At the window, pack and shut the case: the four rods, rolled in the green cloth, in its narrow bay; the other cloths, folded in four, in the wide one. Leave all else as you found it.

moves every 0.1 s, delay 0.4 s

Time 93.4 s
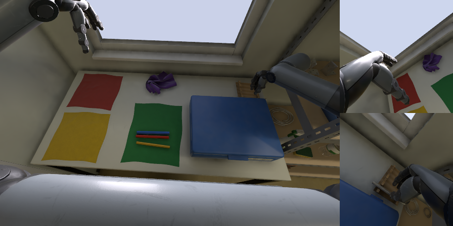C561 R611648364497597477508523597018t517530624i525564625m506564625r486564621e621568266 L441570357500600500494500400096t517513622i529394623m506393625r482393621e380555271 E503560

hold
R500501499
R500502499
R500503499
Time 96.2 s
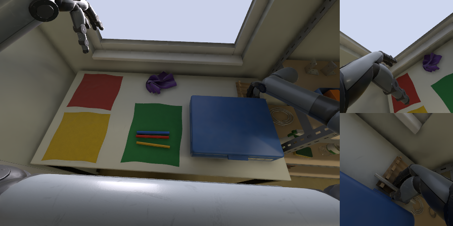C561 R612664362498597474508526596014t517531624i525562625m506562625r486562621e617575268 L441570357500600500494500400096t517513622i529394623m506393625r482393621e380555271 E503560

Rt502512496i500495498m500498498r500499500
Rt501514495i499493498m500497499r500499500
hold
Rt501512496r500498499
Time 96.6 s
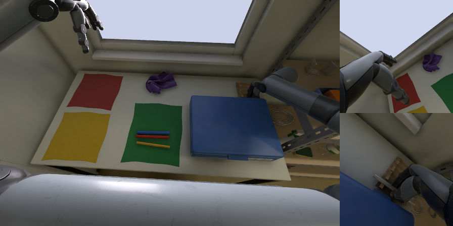C561 R612664362498597474508526596009t516533625i525559625m506559625r487557621e617575268 L441570357500600500494500400096t517513622i529394623m506393625r482393621e380555271 E503560

Rr500497499
hold
hold
R500498500
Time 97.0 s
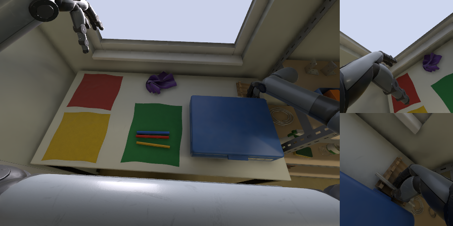C561 R612664362498597474508526596007t517536623i525560625m506559625r487557622e617575268 L441570357500600500494500400096t517513622i529394623m506393625r482393621e380555271 E503560

R500496500
R500493501
R500490501
R500489501
R500490501
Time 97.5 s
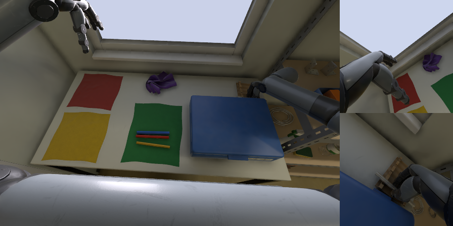C561 R612664362498597474508526596007t517536623i525560625m506559625r487557621e617575268 L441570357500600500494500400096t517513622i529394623m506393625r482393621e380555271 E503560

R500492501
R500494501
hold
Rt500511497r500497499
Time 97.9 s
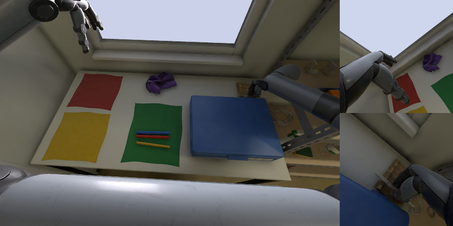C561 R612660362498597474508526596007t517536623i525560625m506559625r487557621e618573268 L441570357500600500494500400096t517513622i529394623m506393625r482393621e380555271 E503560

hold
hold
R500492501
R498484502501499500500
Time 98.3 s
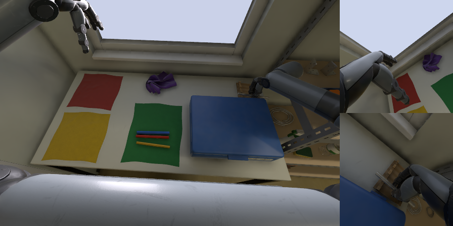C561 R612658363498597474508526596007t517536623i525560625m506559625r487557621e619572268 L441570357500600500494500400096t517513622i529394623m506393625r482393621e380555271 E503560

R495473502503499500500
R489467499504500500500
R481465493506500500500e513478483
R471468486507500500500
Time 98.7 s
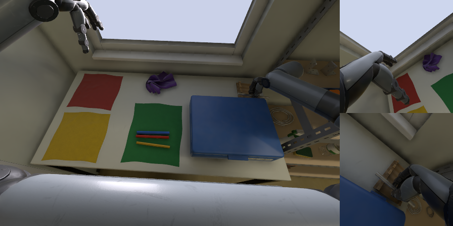C561 R612657363498597474508526596007t517535624i525560625m506559625r487556621e619571268 L441570357500600500494500400096t517513622i529394623m506393625r482393621e380555271 E503560

R461479482506500500500
R455490482506499500500
R452497483505499500500
R452497484505500500500
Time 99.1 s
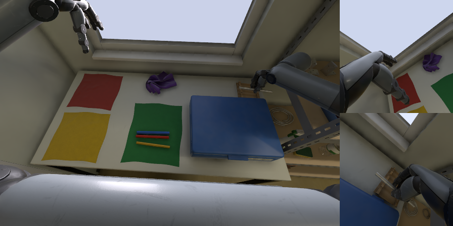C561 R608644363499598481507519598007t517535624i525560625m506559625r487556621e623565263 L441570357500600500494500400096t517513622i529394623m506393625r482393621e380555271 E503560

R451498484504500500500
R452498484504499500500
R452499483503499500500
R452499483503499500500
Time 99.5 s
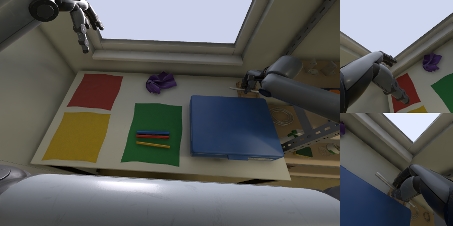C561 R589637356499600490507510599007t517535624i525560625m506559625r487556621e626563257 L441570357500600500494500400096t517513622i529394623m506393625r482393621e380555271 E503560

R452500482e490519510
R453501481501500500500e489519512
R454500480501500500500e487521511
R454500477501499500500e485523511
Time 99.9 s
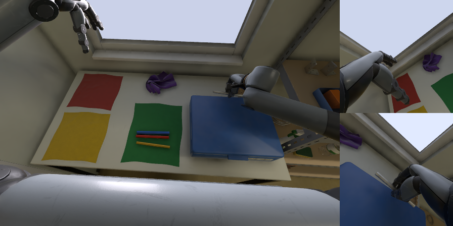C561 R569636349500600497507503600007t517535624i525560625m506559625r487556621e624569257 L441570357500600500494500400096t517513622i529394623m506393625r482393621e380555271 E503560

R456501475501499500500e483523511
R457502473e481523510
R458502472e479523510
R459503471e478523510
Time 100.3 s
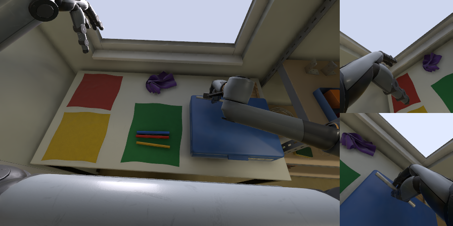C561 R548636341500600499506501600007t517535624i525560625m506559625r487556621e619578261 L441570357500600500494500400096t517513622i529394623m506393625r482393621e380555271 E503560

R460504469500499500500
R461504468
R461506467
R462506468
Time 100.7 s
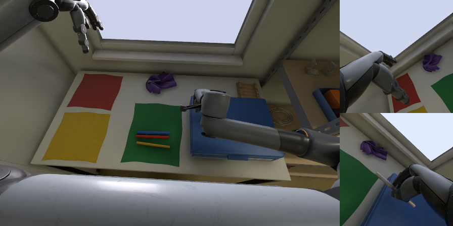C561 R529637330500600501506499600007t517535624i525560625m506559625r487556621e611588266 L441570357500600500494500400096t517513622i529394623m506393625r482393621e380555271 E503560

R462507468e468520505
R462508467t500511497m500498499r500496498e466518505
R462510468500499500500
R463512469
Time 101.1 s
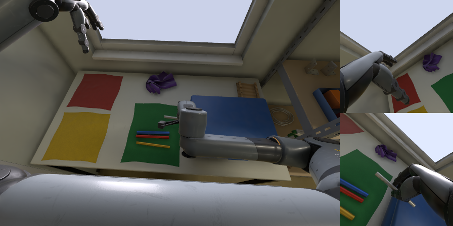C561 R512638316500600501505499600007t517535624i525560625m506559625r487556621e599599269 L441570357500600500494500400096t517513622i529394623m506393625r482393621e380555271 E503560

R464517471
R467523475r500498499
R474529481499499500500e478509495
R482530487e486505496
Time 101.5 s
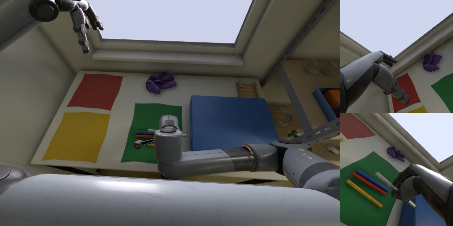C561 R498641304500600501505499600007t517535624i525560625m506559625r487556621e584607271 L441570357500600500494500400096t517513622i529394623m506393625r482393621e380555271 E503560

R489525493499499501500e492504496
R494518495e495503496
R497510497
hold
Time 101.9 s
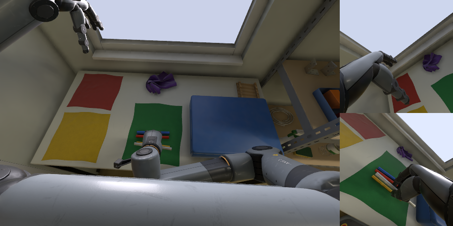C561 R482651292501600501504499600007t517535624i525559625m506559624r487556621e571613268 L441570357500600500494500400096t517513622i529394623m506393625r482393621e380555271 E503560

hold
hold
R501501500
R501502500
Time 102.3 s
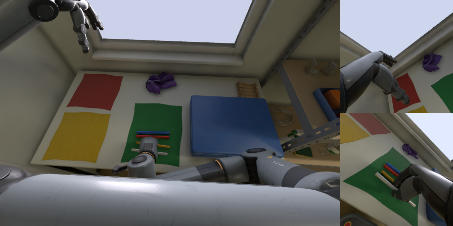C561 R478659289500600500503500600007t517535624i525559625m506559624r487556621e568614267 L441570357500600500494500400096t517513622i529394623m506393625r482393621e380555271 E503560

R500504500
R500505501
R500507502
R500507503
R500507503
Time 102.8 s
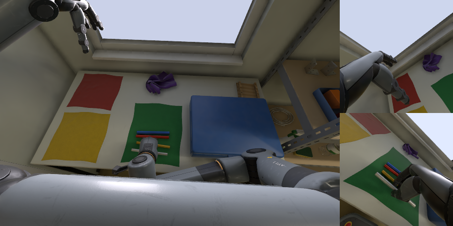C561 R478660289500600500503500600007t517535624i525559625m506559624r487556621e568615267 L441570357500600500494500400096t517513622i529394623m506393625r482393621e380555271 E503560

R501505505500501500500
R501504507
R500502508
R500501508
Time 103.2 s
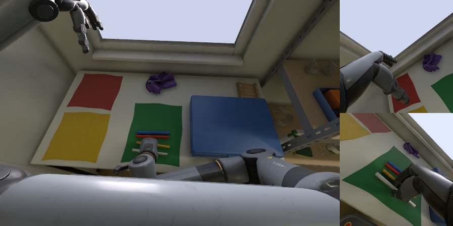C561 R478663290500600500503500600007t517535624i525559625m506559624r487556621e568615266 L441570357500600500494500400096t517513622i529394623m506393625r482393621e380555271 E503560

R501501508
R501501508
R501501509
R501501509i500492497m500499500r500498499
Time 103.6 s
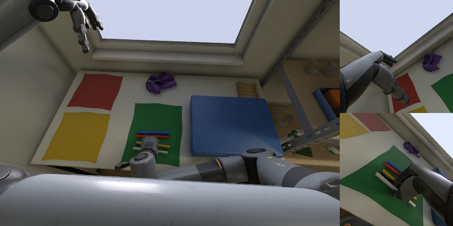C561 R478665292500600500504500600007t517535624i525559625m506558624r487556621e568615267 L441570357500600500494500400096t517513622i529394623m506393625r482393621e380555271 E503560

R501501507e501497506
R501501505
R501501503
R501501502
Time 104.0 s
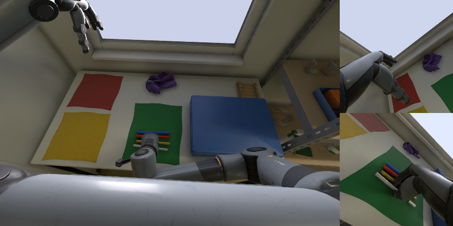C561 R478665296500600500504500600007t516535624i525559625m506558624r487556621e568614268 L441570357500600500494500400096t517513622i529394623m506393625r482393621e380555271 E503560

hold
hold
hold
R500502500499499500500t500506498i500497499m500500501r500499500
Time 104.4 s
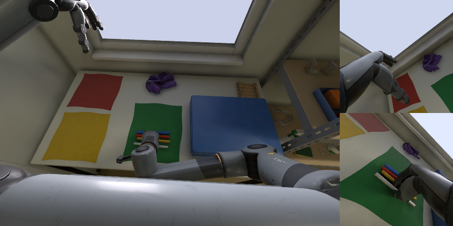C561 R479665298500600500504500600007t516535624i525559625m506558624r487556621e569613270 L441570357500600500494500400096t517513622i529394623m506393625r482393621e380555271 E503560

R500502499t500501500i500499500m500501500r500499500
R500503499499498500500t500499500i500501500r500501500
R500503499t500499500i500502500m500502500r500502500
R500503499t500498500i500503500m500504501r500503500
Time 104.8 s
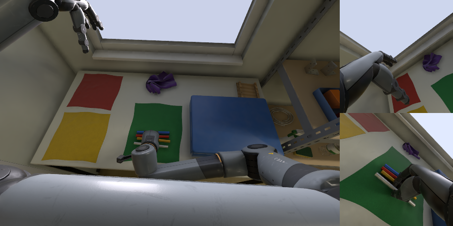C561 R479665299500600500504500600007t516535624i525559624m506558624r487556621e569613270 L441570357500600500494500400096t517513622i529394623m506393625r482393621e380555271 E503560

Rt500498500i500503500m500505501r500504500
Rt500497500i500503500m500506501
Ri500501500m500507501
Rm500507501r500501500
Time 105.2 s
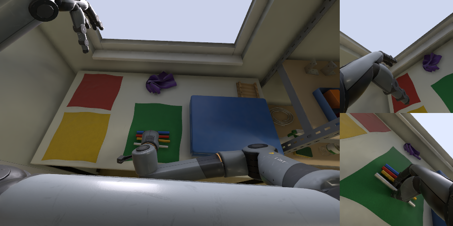C560 R479665299500600500502500600010t516532624i525560625m506558624r487557621e569613270 L441570357500600500494500400096t517513622i529394623m506393625r482393621e380555271 E503560

R500500500
R500495500
R500488500
R501480499m500499501r500502500
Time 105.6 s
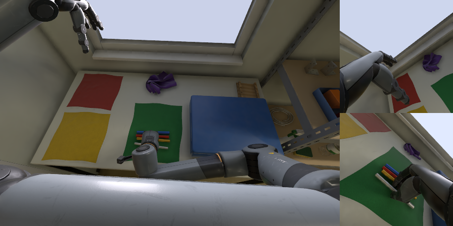C560 R479665298500600500501500600016t516529624i525563625m506561624r486561621e569613270 L441570357500600500494500400096t517513622i529394623m506393625r482393621e380555271 E503560

R504474499t500501499m500497500
R509472499t501501499e507496504
R516474500500501499500e513495504
R523478501500502499500m500499500e519494501
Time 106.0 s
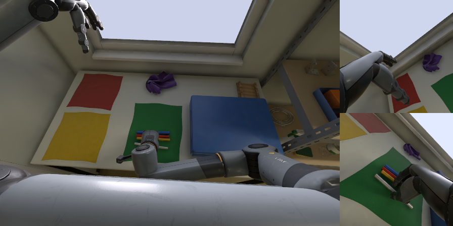C561 R479663298500600499501501600019t516529624i525563625m506566624r486561621e569613270 L441570357500600500494500400096t517513622i529394623m506393625r482393621e380555271 E503560

R525483500500502500500
R525487500500502500500
R521491500
R516494500500501500500
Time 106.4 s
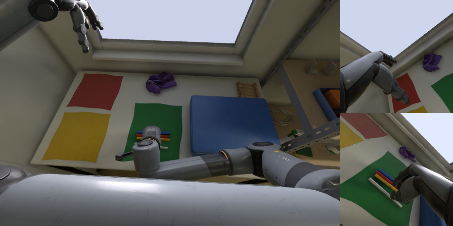C561 R483651298500600499502501600016t517530623i525563625m506564625r486563621e573611271 L441570357500600500494500400096t517513622i529394623m506393625r482393621e380555271 E503560

R509497500
R503499500
R501500500
hold
